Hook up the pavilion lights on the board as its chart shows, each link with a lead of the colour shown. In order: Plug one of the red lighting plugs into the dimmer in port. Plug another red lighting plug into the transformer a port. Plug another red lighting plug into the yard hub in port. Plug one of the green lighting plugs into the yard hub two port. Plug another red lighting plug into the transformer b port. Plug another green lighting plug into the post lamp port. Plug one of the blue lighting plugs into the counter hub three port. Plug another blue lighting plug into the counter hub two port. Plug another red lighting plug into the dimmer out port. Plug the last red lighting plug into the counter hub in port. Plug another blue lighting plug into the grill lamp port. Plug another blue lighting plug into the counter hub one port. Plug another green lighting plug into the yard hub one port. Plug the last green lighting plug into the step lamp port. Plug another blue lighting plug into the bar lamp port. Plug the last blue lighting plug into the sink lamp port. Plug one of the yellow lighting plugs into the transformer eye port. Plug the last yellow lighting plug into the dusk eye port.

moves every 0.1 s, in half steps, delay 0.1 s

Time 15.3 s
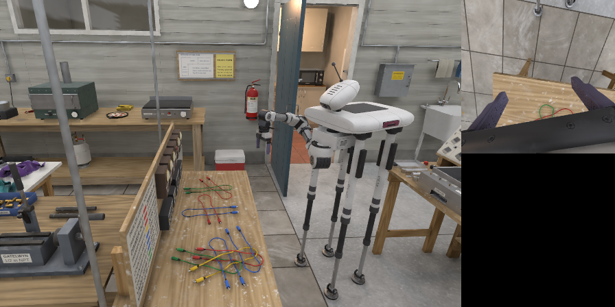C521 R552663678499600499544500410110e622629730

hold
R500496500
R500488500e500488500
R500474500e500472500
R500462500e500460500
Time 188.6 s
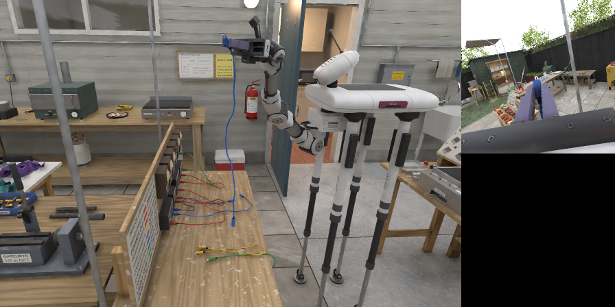C521 R495499460434488426425500566013e553571563

hold
hold
hold
hold
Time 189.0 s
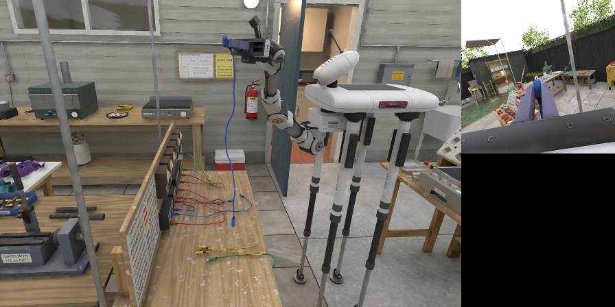C521 R495499460434488426425500566013e553571563

hold
hold
hold
hold
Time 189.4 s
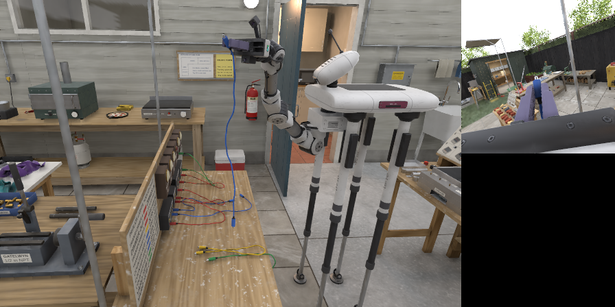C521 R495499460434488426425500566013e553571563

hold
hold
hold
hold
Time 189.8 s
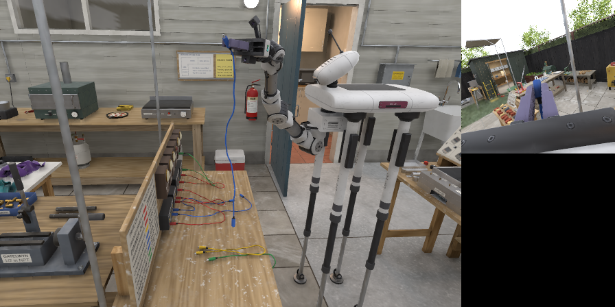C521 R495499460434488426425500566013e553571563

hold
hold
hold
hold
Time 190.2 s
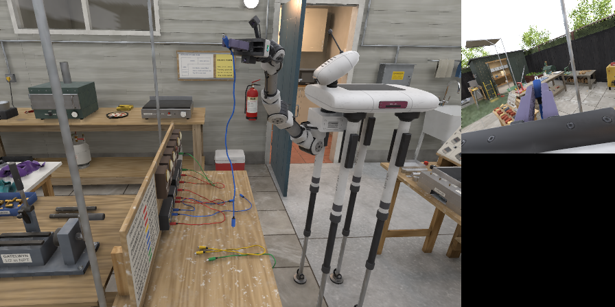C521 R495499460434488426425500566013e553571563

hold
hold
hold
hold
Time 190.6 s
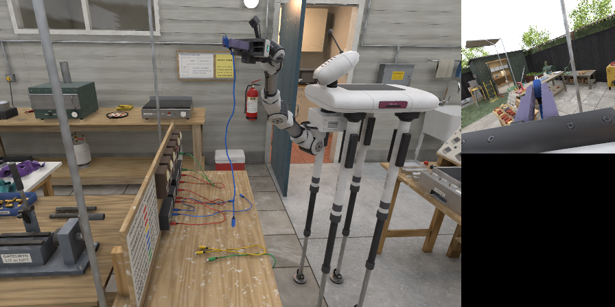C521 R495499460434488426425500566013e553571563

hold
R500516523501502499500
R502536549504504496500
R496556578507506493500
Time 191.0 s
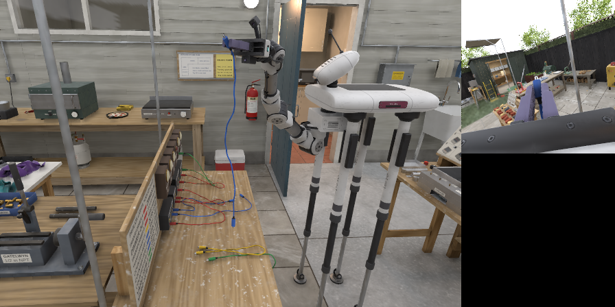C521 R495501463433488426426500567013e546574569

R497564591508508491500
R499570595511510491500
R502572595513510490500e451536584
R499572595511510489500
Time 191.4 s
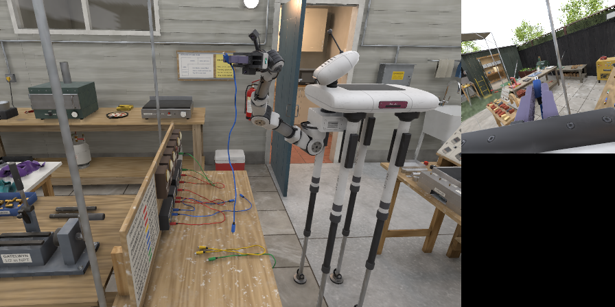C521 R495514481429496430430500571013e533581588

R497572596510512487500
R499570598508512489500
R500572599510510490500
R499572598511510489500
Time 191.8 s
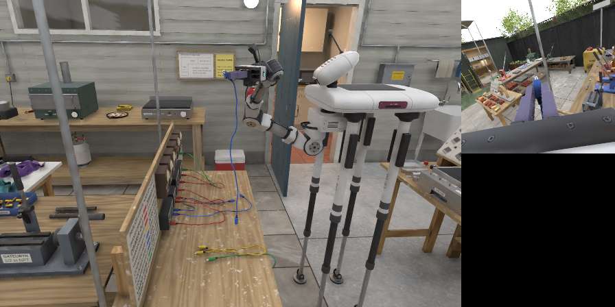C521 R495529501424505435435501576013e526588604

R499572598510512487500
R500570596508512489500
R499572598508512489500e490544569
R497572599510510487500
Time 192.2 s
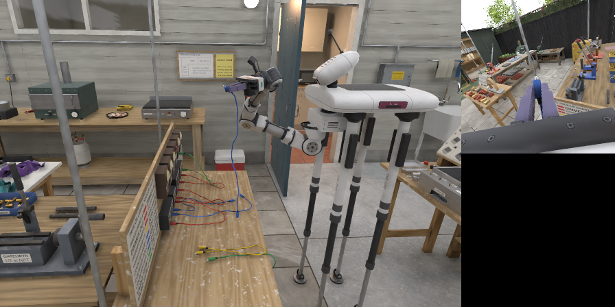C521 R495543521420515442441500581013e524596620

R499574598508510486500
R499572598507512487500
R499572598508512489500
R497572599508510489500
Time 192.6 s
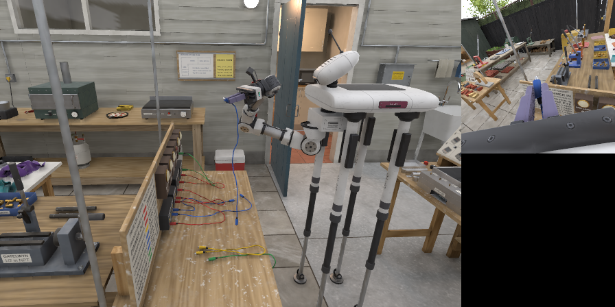C521 R496558541417524449448500585013e524606635

R495572599507510487500
R492572596507512487500e519556564
R490572595507512487500
R489572593507512487500
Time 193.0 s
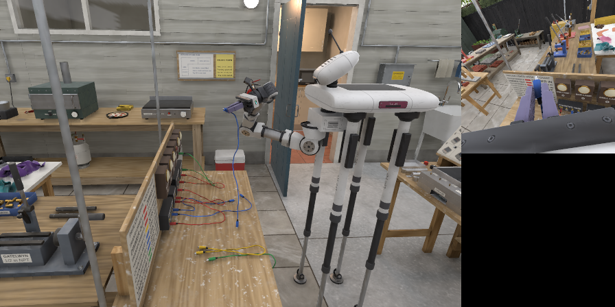C521 R495573561416533457454500589013e528618650

R487572595506510486500e541550578
R486574593506510486500e555544586
R483578591507510487500
R480580585507512487500
